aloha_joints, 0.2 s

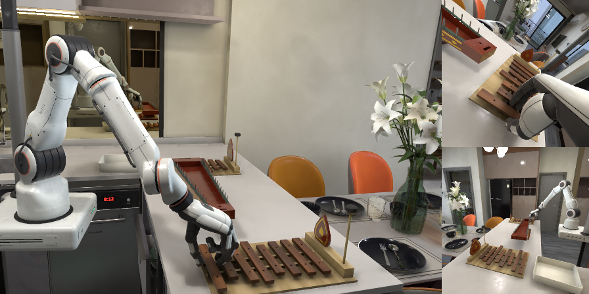R joints 37 21 117 57 35 -110, 573 -236 46, 3 1 -100, 99 16 3, 34, tips 22 39 177, 34 94 178, 9 94 178, -14 57 93, -30 55 85. Torso joints 585. Base. Camera 476 -1143 589, 12 96 -24, 99 -11 5
[0.641, 0.358, 2.038, 0.991, 0.604, -1.922, 0.25, 0.022, 0.039, 0.177, 0.034, 0.094, 0.178, 0.009, 0.094, 0.178, -0.014, 0.057, 0.093, -0.030, 0.055, 0.085, 0.585, 0.000, 0.000, 0.000]

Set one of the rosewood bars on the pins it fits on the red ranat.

[0.647, 0.358, 2.055, 1.022, 0.596, -1.961, 0.25, 0.022, 0.039, 0.177, 0.034, 0.093, 0.178, 0.009, 0.094, 0.178, -0.014, 0.057, 0.093, -0.030, 0.055, 0.085, 0.585, 0.000, 0.000, 0.000]
